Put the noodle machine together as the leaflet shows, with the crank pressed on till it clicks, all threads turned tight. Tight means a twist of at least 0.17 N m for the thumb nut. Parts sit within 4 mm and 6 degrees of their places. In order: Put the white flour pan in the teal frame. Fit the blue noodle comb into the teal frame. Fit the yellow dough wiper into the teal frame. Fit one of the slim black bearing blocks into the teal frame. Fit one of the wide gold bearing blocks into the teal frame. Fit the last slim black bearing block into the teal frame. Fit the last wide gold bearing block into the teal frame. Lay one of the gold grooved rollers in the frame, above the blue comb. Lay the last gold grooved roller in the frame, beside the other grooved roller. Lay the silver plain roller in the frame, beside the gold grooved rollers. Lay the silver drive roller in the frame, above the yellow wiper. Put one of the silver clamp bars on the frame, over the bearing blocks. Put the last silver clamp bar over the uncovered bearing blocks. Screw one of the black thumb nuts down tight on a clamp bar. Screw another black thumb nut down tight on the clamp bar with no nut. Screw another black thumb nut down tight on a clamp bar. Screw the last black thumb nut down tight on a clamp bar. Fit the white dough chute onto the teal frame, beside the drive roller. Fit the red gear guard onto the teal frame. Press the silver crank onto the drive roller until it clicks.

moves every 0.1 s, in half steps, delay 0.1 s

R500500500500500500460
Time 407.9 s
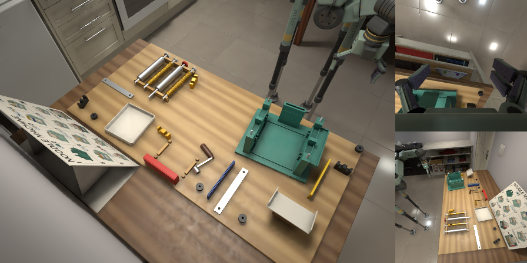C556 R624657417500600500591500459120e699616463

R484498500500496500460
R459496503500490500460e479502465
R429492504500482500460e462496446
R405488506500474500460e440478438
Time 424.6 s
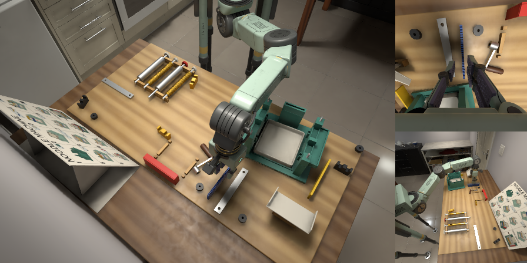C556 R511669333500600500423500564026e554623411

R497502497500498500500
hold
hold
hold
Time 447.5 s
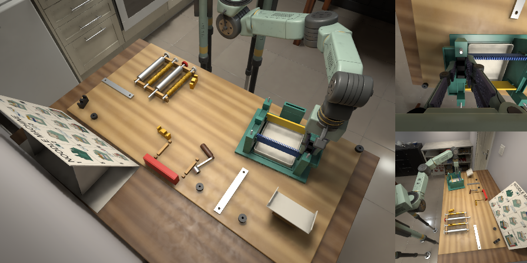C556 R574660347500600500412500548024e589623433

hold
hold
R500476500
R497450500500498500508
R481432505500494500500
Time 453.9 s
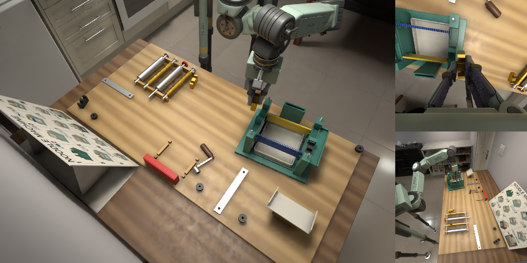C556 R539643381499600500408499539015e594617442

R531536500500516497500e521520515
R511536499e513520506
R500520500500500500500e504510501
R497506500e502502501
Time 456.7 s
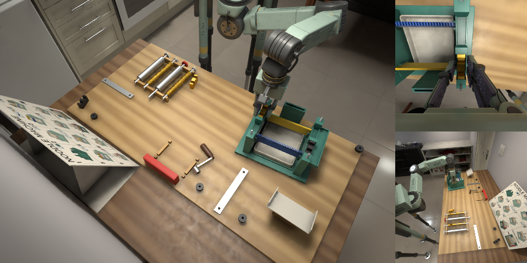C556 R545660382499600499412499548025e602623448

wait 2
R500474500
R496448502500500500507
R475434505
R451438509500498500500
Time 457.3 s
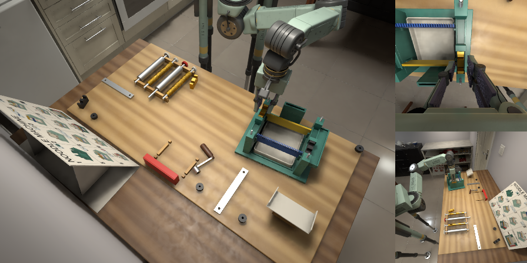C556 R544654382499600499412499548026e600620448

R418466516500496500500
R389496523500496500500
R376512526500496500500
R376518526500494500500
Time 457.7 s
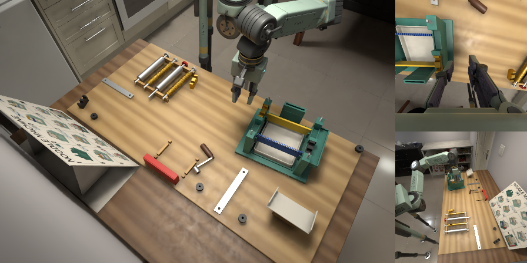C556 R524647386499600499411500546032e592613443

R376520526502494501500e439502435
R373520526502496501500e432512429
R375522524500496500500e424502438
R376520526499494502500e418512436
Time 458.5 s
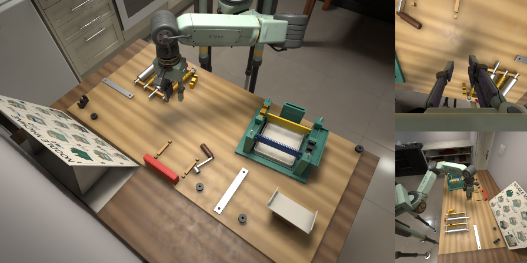C556 R469655397500600500408500539032e559612417

R377520524499494502500e392512471
R376520526499496502500e387502483
R375520524499496502500
R375520524499494502500
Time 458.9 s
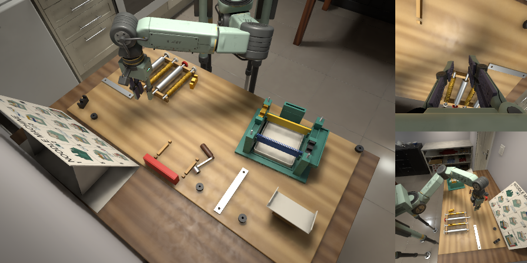C556 R442659403500600500406500535032e534615410

R375520524500494503500
R377518524500496503500
R375520524499496502500
R376520523499494502500
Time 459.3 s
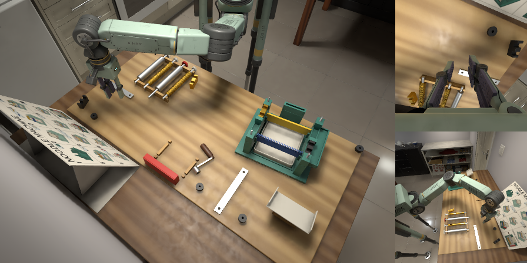C556 R415664408500600500405500531032e508616412

R377520521499494502500
R384518519499496502500
R400516519499496502500
R416514514
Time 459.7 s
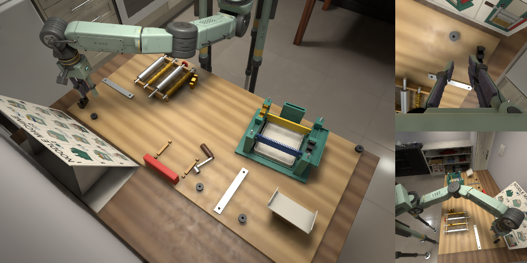C556 R389668414501600501404501528032e480621422

R444514509
R468516502
R485510496499498502500
R495504496
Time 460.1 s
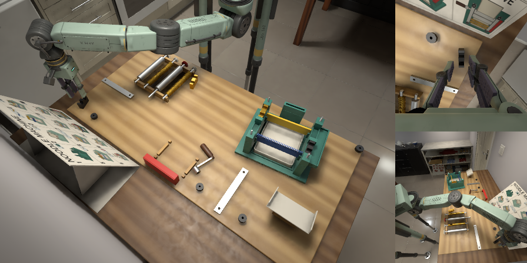C556 R379671416501600500404501527032e466625432

hold
hold
hold
hold
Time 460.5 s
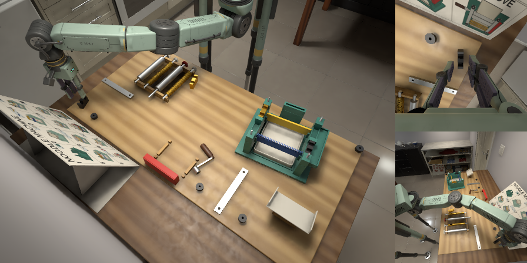C556 R378671415500600500403500526032e466626433

R501526498
R504550498
R504550498
R501532498
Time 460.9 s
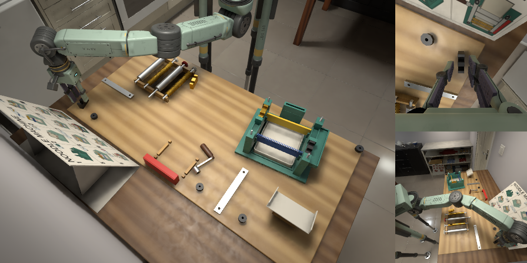C556 R379678415500600500403500526032e467628430

R499516502
hold
hold
R500500500500500500468
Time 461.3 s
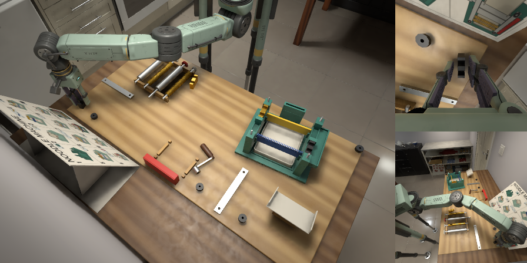C556 R379681415500600500403500526032e468630429

R500500500
hold
hold
hold
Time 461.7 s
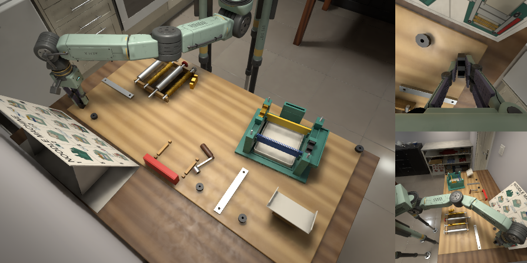C556 R379681415500600500403500526015e468630429

hold
hold
hold
hold
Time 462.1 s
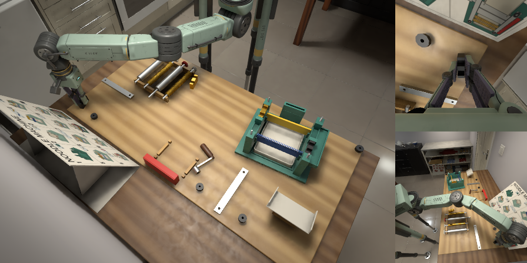C556 R379681415500600500403500526014e468630429

hold
R511480496
R528460491500502500500
R558456483
R587464473502504501500
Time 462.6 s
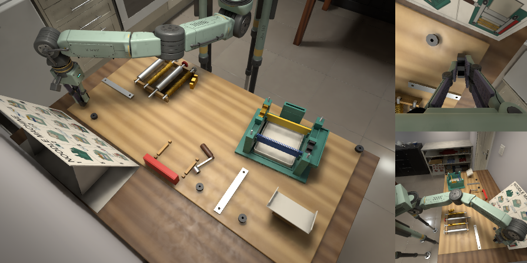C556 R383676414500600500404500527014e470627427

R607468466502506501500
R616472465501504498500
R619476465503504497500
R621476462501506498500
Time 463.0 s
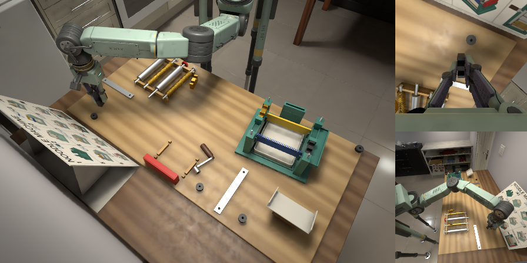C556 R403670408499600499404499529014e493620415

R617476464501506498500
R617474464e606492483
R620474463501504498500
R620476463501506498500
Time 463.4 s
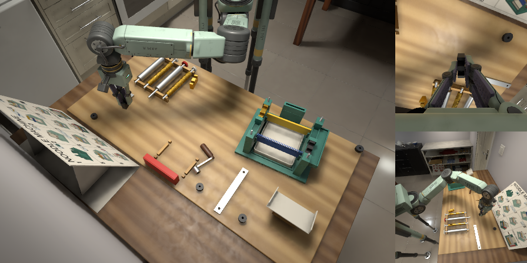C556 R432663399499600499406499533014e518617410

R618476462501506498500
R617476464501506498500
R617476464501506498500
R620474463
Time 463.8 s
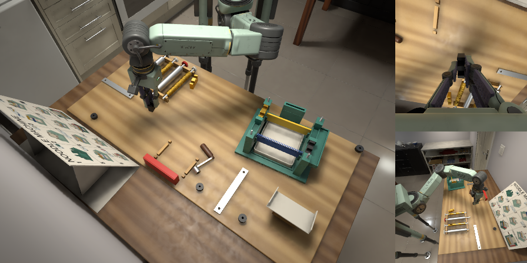C556 R454659393499600499407499537014e541615411

R617474464501504498500
R618474462501506498500
R617476464501506498500
R617476464500506497500
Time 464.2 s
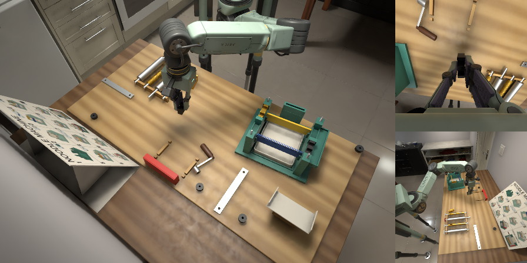C556 R480653385499600500408499540014e561616417

R614476464e563512530
R616476462501504498500
R617476464501506498500
R616476465498506499500e547490541
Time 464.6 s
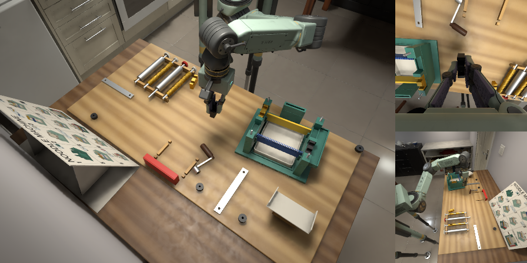C556 R509647376499600501410499544014e576618424

R612478467498504499500e540478546
R606484468500504500500e532486536
R581506473
R552528483500502497500
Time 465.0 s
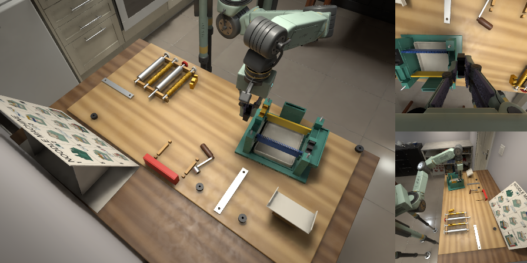C556 R532643369499600500412499547014e585616432

R525538492500502497500
R507534498
R498520499
hold
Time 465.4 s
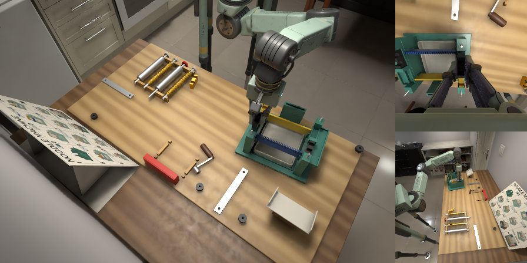C556 R537651367500600500412500548014e589620434

hold
hold
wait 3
R500510500498500499500
R499518502
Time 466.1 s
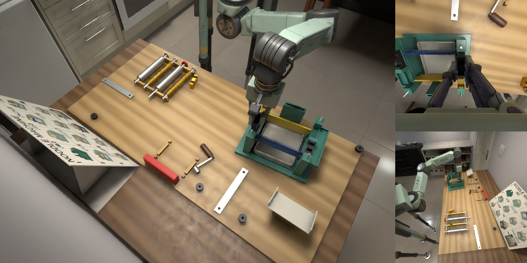C556 R537651367500600500412500548014e589620434

R500516500498500499500
hold
hold
hold
R500514500
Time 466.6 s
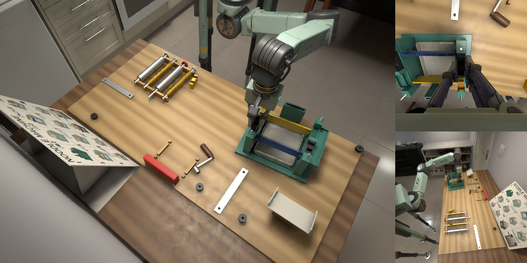C556 R537654367501600499412501548014e590621434

R500530500
R500534500
R500524500
R500512500
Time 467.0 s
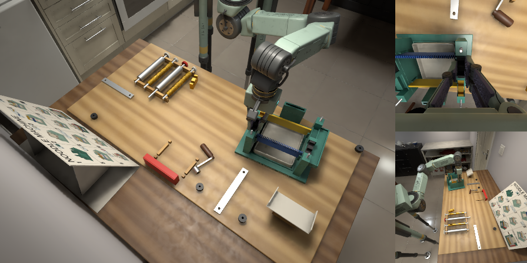C556 R537658367501600499412501548014e591624434

hold
hold
R499502502500500500510
hold
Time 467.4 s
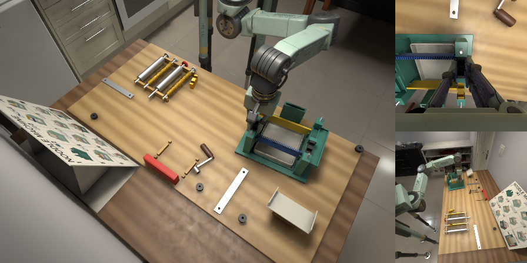C556 R537660367501600499412501548014e592624434

hold
hold
hold
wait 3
R501476498
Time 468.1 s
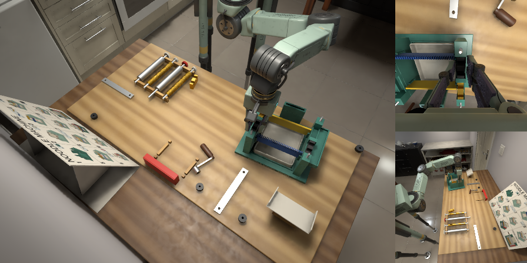C556 R536660367501600499412501548025e592624434

R499450502500502500497
R490434512500514500500
R481436526500532500500
R469460544501556498500e498484509
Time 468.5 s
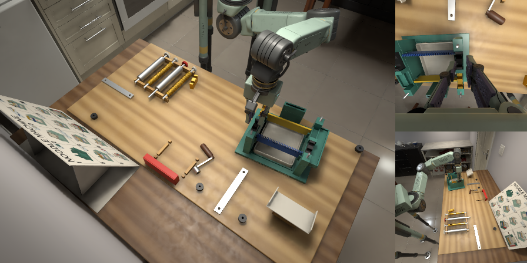C556 R535649369501600499416501555022e590620434

R457492563501576498500e507488516
R452514572501584498500e512504510
R451522573503586500500e512504510
R448526574503588500500e509504508
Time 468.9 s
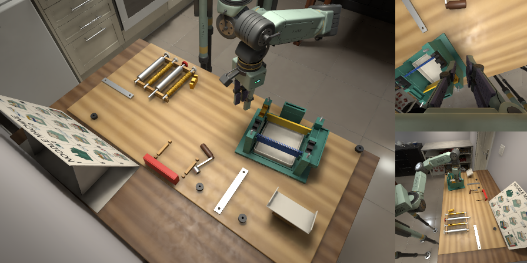C556 R526648383501600498459502591022e591618437

R449528572503586500500e505516497
R449530572503588500500e503510497
R450530571503586500500e499506494
R451528573503584500500e494518482
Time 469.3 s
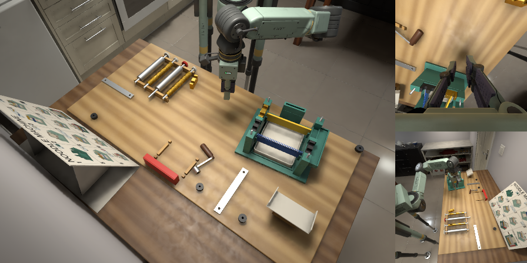C556 R515654398501600499523501597022e592619437

R450528571502584501500e491514482
R449530572503588500500e487506481
R451528573503588500500e478516470
R450528571503586500500e472526459
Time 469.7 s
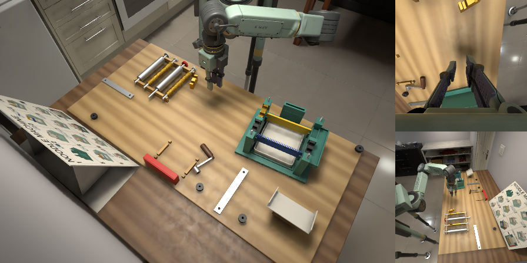C556 R505659412501600499572500569022e590621434

R450530571503586500500e470506468
R450528571502582501500e466500469
R453524567502578501500e456512459
R459522557503570500500e454522455
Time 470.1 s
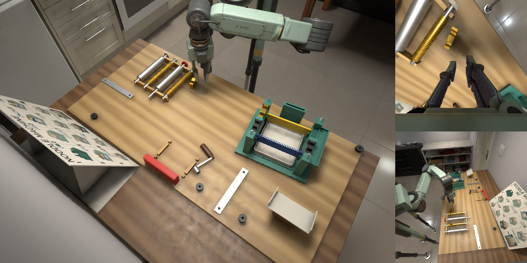C556 R493666430500600499600500505022e583623426

R468520546503556500500
R478518531502536501500
R488516518502522501500
R495510506502510501500
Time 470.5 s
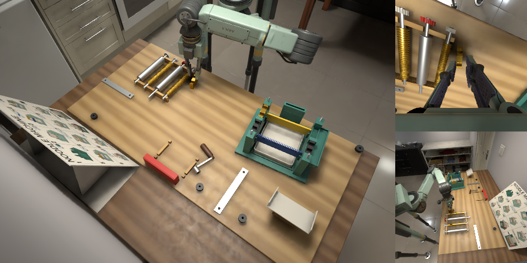C556 R487670438500600499595499470022e573627418

R499504502
hold
hold
hold
R500526500500502500500
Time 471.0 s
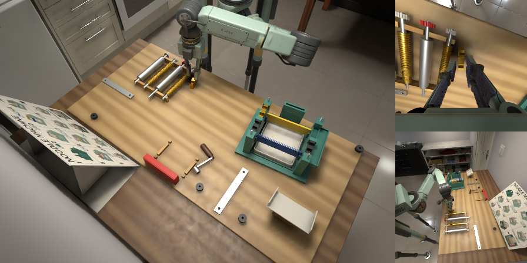C556 R487671439500600500594500466022e573628417

R501548498
R501548498
R500532500
R500516500
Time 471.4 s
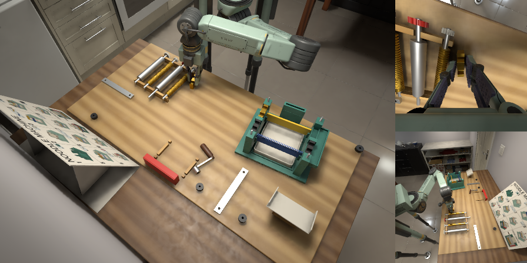C556 R487680439500600500594500465022e573632416

hold
hold
R500500500500500500478
hold
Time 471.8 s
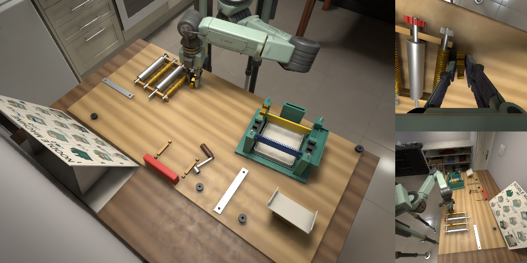C556 R487681439500600500594500465021e573633416

hold
hold
hold
hold
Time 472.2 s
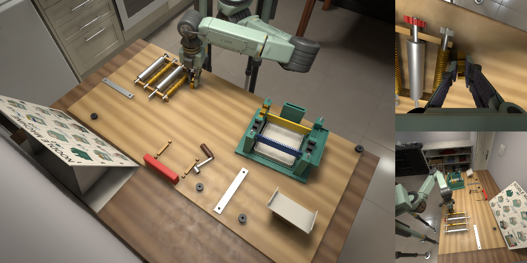C556 R487681439500600500594500465015e573633416

hold
hold
R500474500
R505446494500494500500
R529430477500474500500
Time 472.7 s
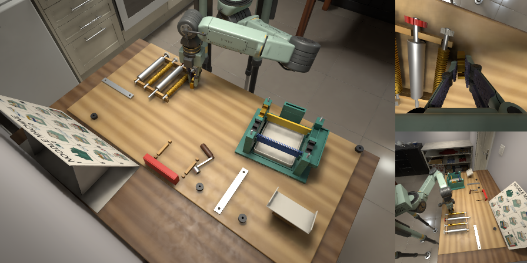C556 R487679439500600500594500465015e573632416

R555428455500450500500
R576436438500432500500e578472571
R586448429500422500500e581476581
R592450425498416499500e570474582
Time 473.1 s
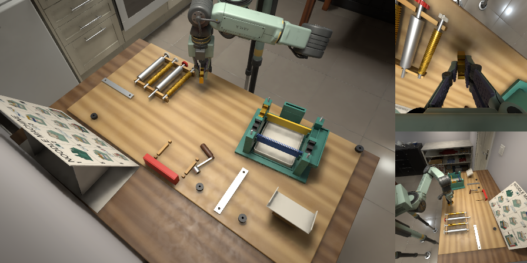C556 R498664430499600500600501498015e585627427

R594450422500414497500e557470579
R592452425500416497500
R593450424498416499500
R594450422498414499500
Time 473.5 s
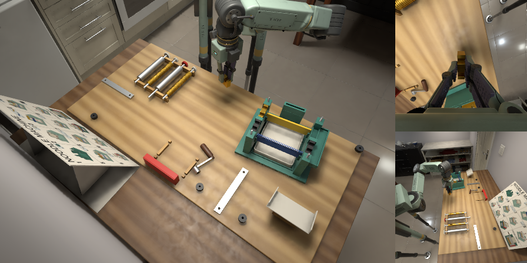C556 R517653414500600501582500558015e598621444

R591454422498416499500
R594464419498414499500
R597478419498412499500
R598492417498410499500e494470521
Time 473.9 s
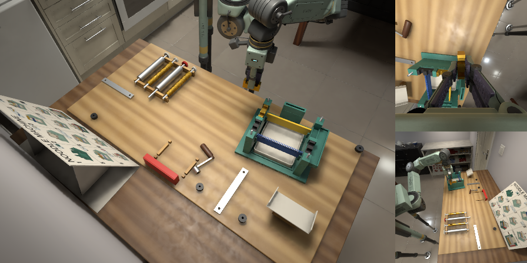C556 R536644399499600501538500592015e601614454

R598498417498410499500
R598500417498410499500
R599500416500408497500
R594500419498412496500
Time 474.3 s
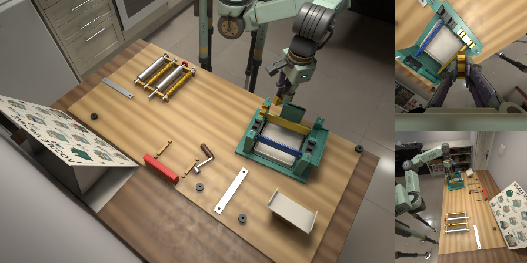C556 R560642379499600501463499593015e599609456

R589504423498418496500
R570516439497434497500
R545530457497458497500
R520538478498478499500
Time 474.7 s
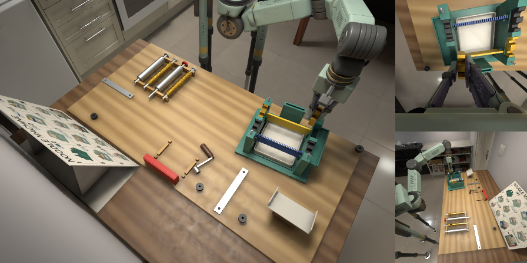C556 R579644364499600501417499556015e594609449

R505536491
R498522499
hold
hold
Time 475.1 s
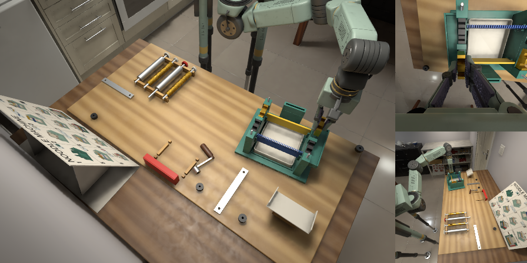C556 R582651361500600500412500548015e595612448

R498500499
hold
hold
R500498500
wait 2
R500508500
R500518500500500503500
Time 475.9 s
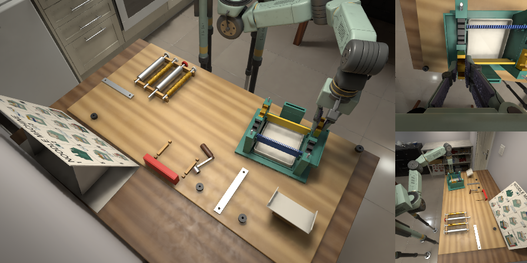C556 R582651361500600500412500548015e595612447

R500514500
R500504500502500501500
hold
hold
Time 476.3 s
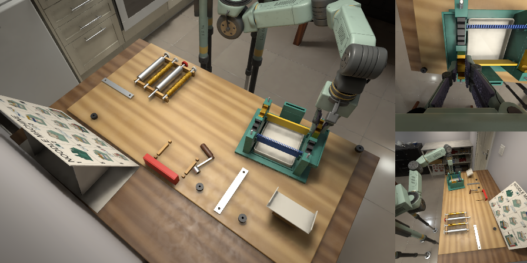C556 R582653361498600500412498548015e596613447

R500516500
R500530500
R500532500
R500522500
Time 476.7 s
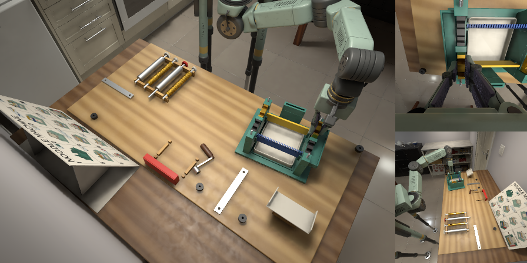C556 R582657361498600501412498548015e597615448

R500510500
R500502500
hold
hold
R500500500500500500510
